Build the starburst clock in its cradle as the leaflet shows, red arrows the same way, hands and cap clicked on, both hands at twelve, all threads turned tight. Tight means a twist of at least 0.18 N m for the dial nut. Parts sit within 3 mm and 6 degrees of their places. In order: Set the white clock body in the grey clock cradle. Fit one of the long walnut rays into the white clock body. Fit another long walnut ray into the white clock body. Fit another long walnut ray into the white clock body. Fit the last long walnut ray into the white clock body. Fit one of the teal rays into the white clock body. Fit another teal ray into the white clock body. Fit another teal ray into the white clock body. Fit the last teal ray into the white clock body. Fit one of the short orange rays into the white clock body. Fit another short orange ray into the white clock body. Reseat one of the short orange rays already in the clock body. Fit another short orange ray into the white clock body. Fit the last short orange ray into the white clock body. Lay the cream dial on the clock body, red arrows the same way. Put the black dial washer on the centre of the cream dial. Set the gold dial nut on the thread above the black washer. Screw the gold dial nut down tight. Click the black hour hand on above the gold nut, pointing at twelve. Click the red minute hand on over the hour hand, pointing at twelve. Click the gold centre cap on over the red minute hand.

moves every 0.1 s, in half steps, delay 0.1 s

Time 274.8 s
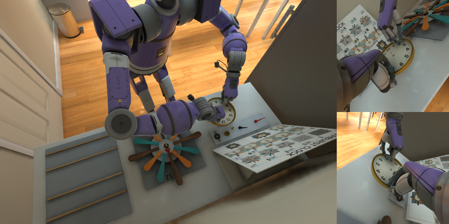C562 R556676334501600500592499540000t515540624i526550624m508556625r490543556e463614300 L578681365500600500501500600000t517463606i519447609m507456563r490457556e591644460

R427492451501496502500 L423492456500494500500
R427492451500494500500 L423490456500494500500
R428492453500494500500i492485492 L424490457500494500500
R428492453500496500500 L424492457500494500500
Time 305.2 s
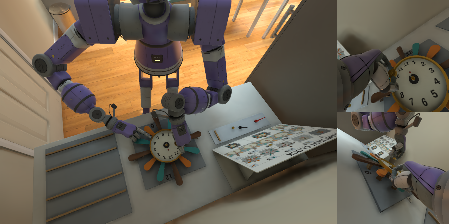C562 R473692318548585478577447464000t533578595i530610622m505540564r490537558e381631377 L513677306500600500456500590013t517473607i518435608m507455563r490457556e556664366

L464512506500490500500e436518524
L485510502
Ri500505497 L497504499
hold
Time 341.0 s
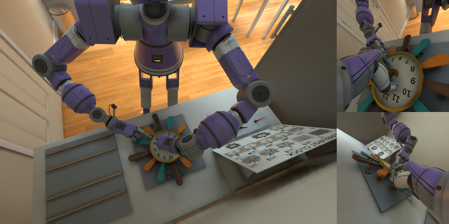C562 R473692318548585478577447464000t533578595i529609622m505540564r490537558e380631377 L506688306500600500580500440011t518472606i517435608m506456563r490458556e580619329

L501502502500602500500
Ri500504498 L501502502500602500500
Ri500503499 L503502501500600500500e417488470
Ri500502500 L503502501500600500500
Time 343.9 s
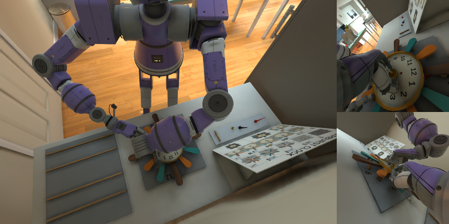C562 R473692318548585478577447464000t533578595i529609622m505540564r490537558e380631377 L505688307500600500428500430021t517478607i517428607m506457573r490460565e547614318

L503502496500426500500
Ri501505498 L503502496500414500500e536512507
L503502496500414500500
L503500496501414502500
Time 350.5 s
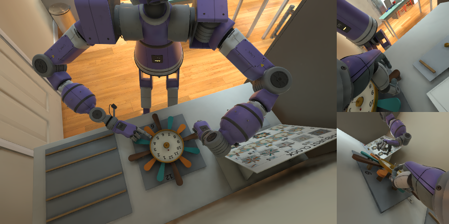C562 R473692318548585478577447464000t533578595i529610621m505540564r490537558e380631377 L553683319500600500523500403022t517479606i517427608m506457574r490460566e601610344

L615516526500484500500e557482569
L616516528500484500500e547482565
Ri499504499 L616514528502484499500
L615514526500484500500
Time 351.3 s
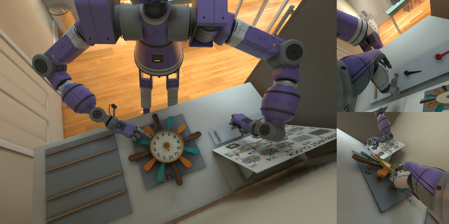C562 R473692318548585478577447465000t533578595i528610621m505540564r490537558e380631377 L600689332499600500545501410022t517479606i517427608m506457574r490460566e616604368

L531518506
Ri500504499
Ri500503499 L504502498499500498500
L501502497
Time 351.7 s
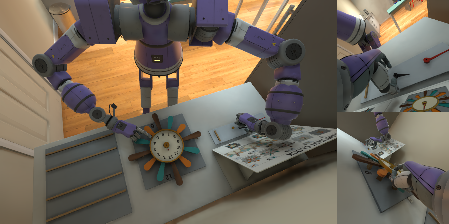C562 R473692318548585478577448464000t533578595i529610621m505540564r490537558e380631377 L604691333499600500546501411022t517479606i517427608m506457574r490460566e616605369

Ri500504499
Ri500503499
hold
Ri500504499
Li500501500
L500510500500498500500t501495500i501505500
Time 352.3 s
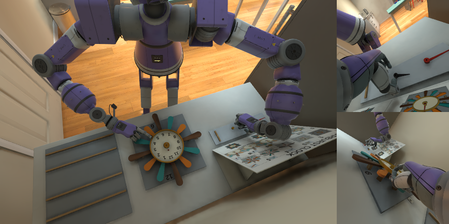C562 R473692318548585478577447464000t533578595i529610621m505540564r490537558e380631377 L604691333500600500546500411022t517479606i517427608m506457574r490460566e616605369

L499522503
L499528503500498500500t500497499i500502499
L500526500t500490497i501509496m500500498r500500498
L500518500t500499500i500501500m500499500r499500500
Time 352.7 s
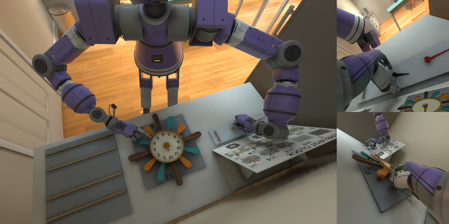C562 R473692318548585478577447465000t533578595i529610622m505540564r490537558e380631377 L603695333500600500547500412015t517474606i517431607m506457574r490460566e615607368

Lt500497499i501507498m500500499r500500499
Lt500504501i499497502m500500501r500500501
Ri500505498 Lt500503501
Lm500500501
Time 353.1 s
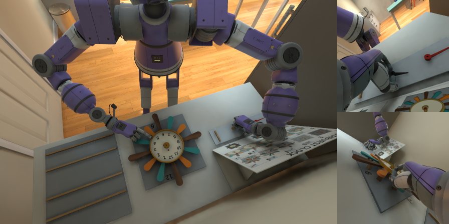C562 R473692318548585478577447465000t533578595i529610622m505540564r490537558e380631377 L603697333500600500547500412011t517472605i518435606m506457573r490460565e615607368

Lt500501501
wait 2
Lt500497500i500503500
Lt500495500i500505500
Ri500505497
Li500505500
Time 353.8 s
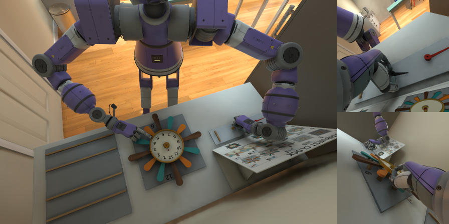C562 R473692318548585478577447465000t533578595i529610622m505540564r490537558e380631377 L603697333500600500547500412009t517470607i518436608m506457574r490460566e615607368

Lt500498500i500505500
Ri500503499 Li500505500
Lt500498500i500505500
Lt500499500i500501500
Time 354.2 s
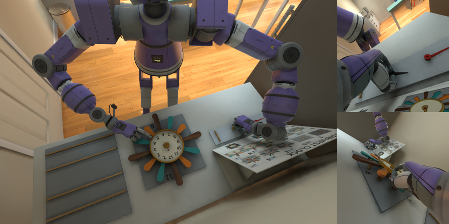C562 R473692318548585478577448464000t533578595i529610620m505540564r490537558e380631377 L603697333500600500547500412004t517468607i518441608m506457574r490460566e615607368

Lt501499499i501502499m500500499r500500499
Lt501498498i501502498m500500497r500500497
Lt501497498i501504498
Lt500497499m500500497r500500497
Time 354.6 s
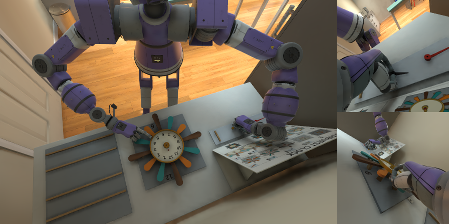C562 R473692318548585478577448464000t533578595i529610621m505540564r490537558e380631377 L603697333500600500547500412003t518467606i519442608m506456572r490460563e615607368

Ri500503500 Lm500500497r500500497
Lm500500497
Lm500500497r500499498
Ri500504499 L504496498
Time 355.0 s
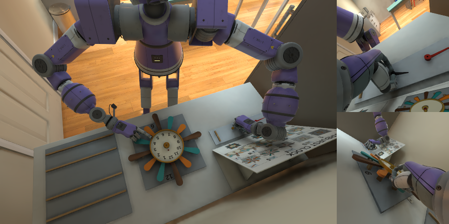C562 R473692318548585478577447464000t533578595i529609622m505540564r490537558e380631377 L603697333500600500547500412003t518467606i519442608m506456568r490459560e615607368

L504474498
Ri500505498 L496450497
Ri500504498 L475432491500508500500e509470511
L450432484501520502500
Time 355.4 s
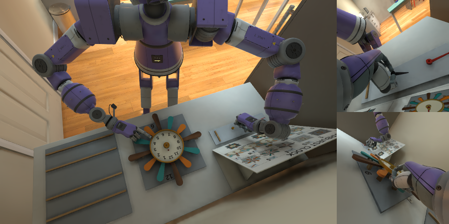C562 R473692318548585478577447465000t533578595i529609622m505540564r490537558e380631377 L600687333500600499545499411003t518467606i519442608m506456567r490459560e617603370

Ri500506497 L421458477501532502500
Ri500505498 L397484470500540500500
L389496468502542499500
L389496468503542501500e456520419
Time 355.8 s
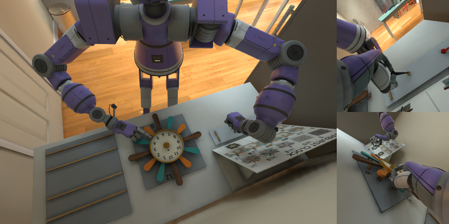C562 R473692318548585478577448464000t533578595i529610621m505540564r490537558e380631377 L580680327500600500519500402003t518467606i519442608m506456567r490459560e613605360

L389496468501544502500e446518415
L389496468499544503500e438518416
L391496471500542500500e427520417
L390494470500542500500e416518418
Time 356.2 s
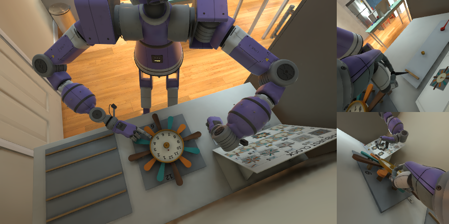C562 R473692318548585478577448464000t533578595i529610621m505540564r490537558e380631377 L555679320500600500486500401003t518467606i519442608m506456567r490459560e599609341

L389494468501544502500e405512422
L389494468501544502500e396494423
L387494469498542501500e385480429
L388494471498542501500e379476439
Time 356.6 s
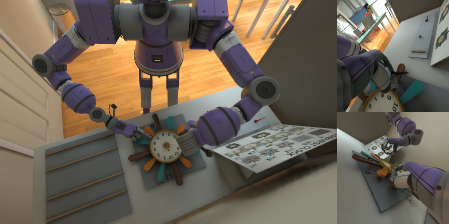C562 R473692318548585478577447464000t533578595i529610621m505540564r490537558e381631377 L530678313500600500454500411003t518467606i519442608m506456567r490459560e576609324

L392494470500542500500e378480453
Ri500505498 L400498473500540500500e382478464
L424500478498530501500e410484481
L453504485499520503500e443496492
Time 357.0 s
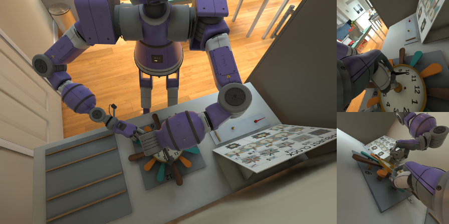C562 R473692318548585478577447464000t533578595i529610621m505540564r490537558e381631377 L509677308501600500431500427003t518467606i519442608m506456567r490459560e552604316

L480506493
hold
hold
L504502498500500500500
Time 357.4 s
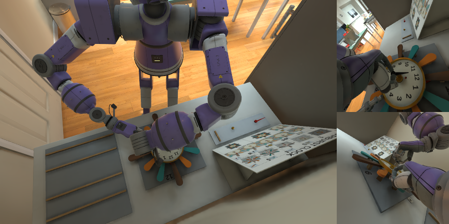C562 R473692318548585478577448464000t533578595i529610621m505540564r490537558e380631377 L506677307500600500428500430003t518467606i519442608m506456567r490459560e549605316

hold
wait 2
L502502499
L499504503
L497508504
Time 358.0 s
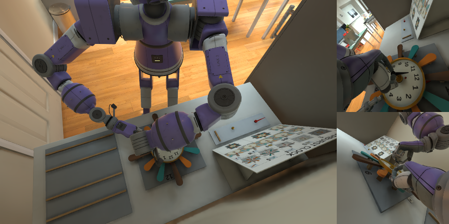C562 R473692318548585478577448464000t533578595i529610621m505540564r490537558e380631377 L506678307500600500428500430003t518467606i519442608m506456567r490459560e549605316

L499510503
L502510499
L504510498
L502510499
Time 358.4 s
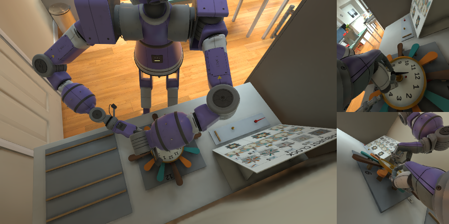C562 R473692318548585478577448464000t533578595i529610621m505540564r490537558e380631377 L506680308500600500428500430003t518467606i519442608m506456567r490459560e548606316

Ri500504498 L502510499
L502512499
L502512499
Ri500503499 L502510499
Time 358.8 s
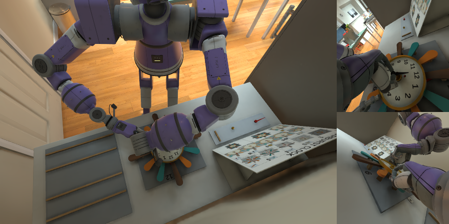C562 R473692318548585478577448464000t533578595i529610621m505540564r490537558e381631377 L505682308500600500428500430003t518467606i519442608m506456567r490459560e548608316

L501510497
Ri500503500 L501510497
Ri500502500 L504510498
Ri500504499 L504510498
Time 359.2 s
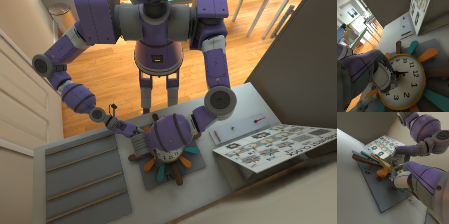C562 R473692318548585478577447464000t533578595i529609622m505540564r490537558e380631377 L505684308500600500428500430003t518467606i519442608m506456567r490459560e547609316

hold
hold
L502502499
hold
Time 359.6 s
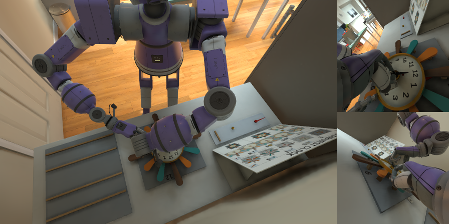C562 R473692318548585478577447464000t533578595i529610622m505540564r490537558e380631377 L505685307500600500428500430003t518467606i519442608m506456567r490459560e547609316

Lt500497498i501506497r500500499
Lt501489495i502512493
Lt502481489i504519487m500499499
Lt503476485i505523482m500499498r500499498
Lm500500497
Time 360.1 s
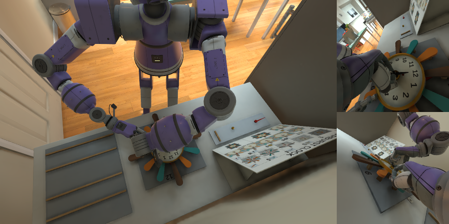C562 R473692318548585478577447464000t533578595i529610622m505540564r490537558e380631377 L505685308500600500428500430002t518466606i518442608m506456566r490459559e547609316

Lt503475484i506524482m500500497r500499498
hold
Lm500499499r500499499
hold
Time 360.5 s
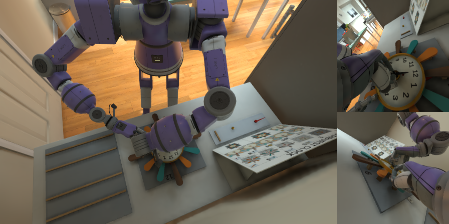C562 R473692318548585478577447464000t533578595i529610622m505540564r490537558e380631377 L505685308500600500428500430003t518466607i518443609m506455563r490457556e547609316

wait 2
Ri499505498 L502504499500502500500
L502508499
L501512497
L501516497
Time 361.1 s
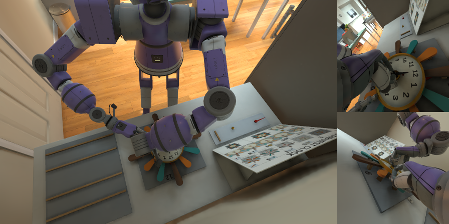C562 R473692318548585478577448465000t533578595i528610621m505540564r490537558e381631377 L505685307500600500428500431003t518466606i518442608m506455563r490457556e547609316

L501520497
Ri501504498
hold
Ri501504498
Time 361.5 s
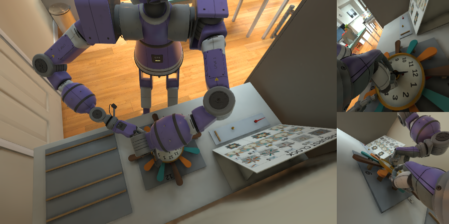C562 R473692318548585478577448464000t533578595i528610621m505540564r490537558e381631377 L505685307500600500428500431003t518466606i518442608m506455563r490457556e547609317

hold
hold
Ri501503499 L501522497
L501524497
L500524496
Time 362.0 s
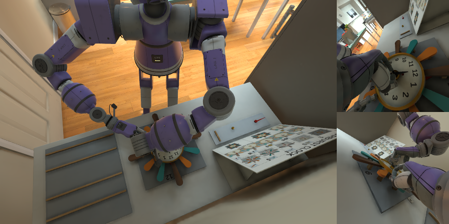C562 R473692318548585478577448464000t533578595i528610621m505540564r490537558e381631377 L505685307500600500428500431003t518466606i518442607m506455563r490457556e546610317

Ri501502499
hold
Ri501502500 L501522497
hold
Ri501501500
Ri501503499
hold
Ri502503499 L501520497
L502508499
L502494499
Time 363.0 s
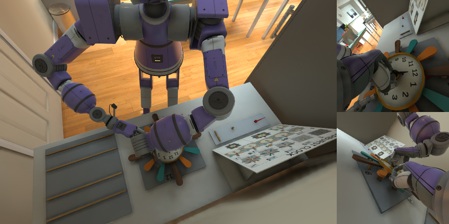C562 R473692318548585478577448464000t533578595i529610621m505540564r490537558e380631377 L505685307500600500428500431003t518466605i518441607m506455563r490457556e547610317

Ri501503499 L502494499
L502496499
Lt504475482r500500499
Ri500504499
hold
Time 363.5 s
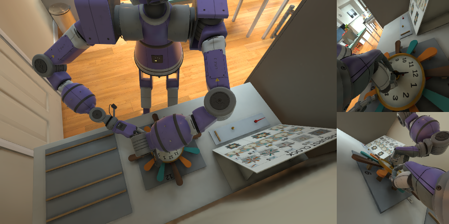C562 R473692318548585478577447464000t533578595i529609622m505540564r490537558e380631377 L506685308500600500428500431002t518466607i518443609m506455563r490457555e547610316

hold
L502500499
hold
Ri500505498
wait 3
Ri499505498
hold
Lt503475483i505523482
Lt501487493i502512493
L502498499t500501500i500501500
L502496499i500499500
Lt500502500i500498500
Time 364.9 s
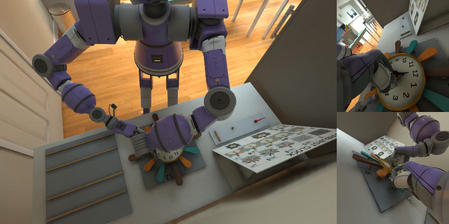C562 R473692318548585478577447465000t533578595i529610622m505540564r490537558e380631377 L506684308500600500428500431003t518467607i518442610m506455563r490457555e547609316

Lt500503500i500497500
Lt500504500i499496500
Ri500505498 Lt500508500i499491499m500501504r500502504
Lt500505499m500502507r500501505
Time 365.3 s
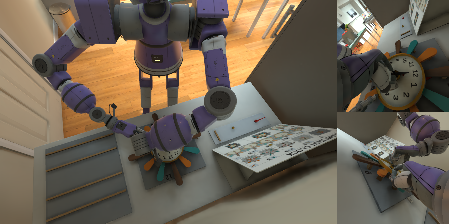C562 R473692318548585478577447465000t533578595i529610622m505540564r490537558e380631377 L505684308500600500428500431011t518472607i517437609m506455564r490457556e547609316

Li500495499m500502508r500501505
Ri500505497 Li500499499m500500506r500501506
Lt500499500m500499504r500501505
Lr500501504
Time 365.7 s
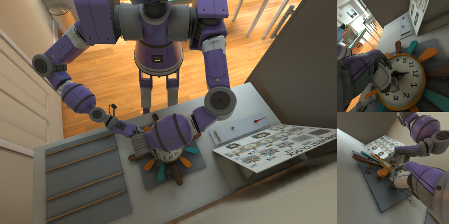C562 R473692318548585478577448464000t533578595i529610621m505540564r490537558e381631377 L506684308500600500428500431015t518474606i517432608m506456572r490459564e547609316

Ri500503499 Lm500500502r500501502
L502500499
L504484500
L513460502500496500500
L544458510500484500500
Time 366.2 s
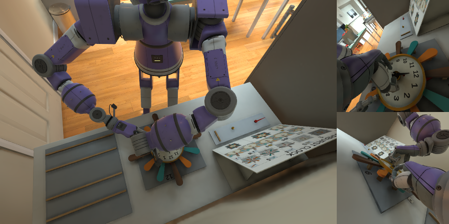C562 R473692318548585478577448464000t533578595i529610620m505540564r490537558e381631377 L506681308500600500428500431014t518474606i517432608m506457574r490460566e550607316

L587476521500468500500
L611494528501458502500e622488526
R507510496 L623508533503454501500e628490541
Ri500503500 L620516532502454499500e621498554
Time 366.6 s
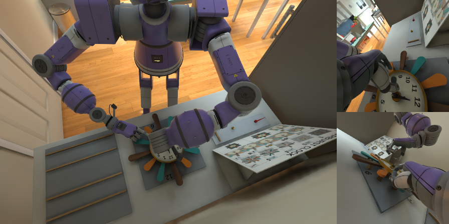C562 R473692318548585478577448464000t533578595i529610621m505540564r490537558e381631377 L525677313500600499447499415014t518474606i517432608m506457574r490460566e574604322

L621522534502454499500e616500566
L618522531500456500500e604498573
Ri500505499 L619522530500456500500e596494579
L620520532503456501500e586492585
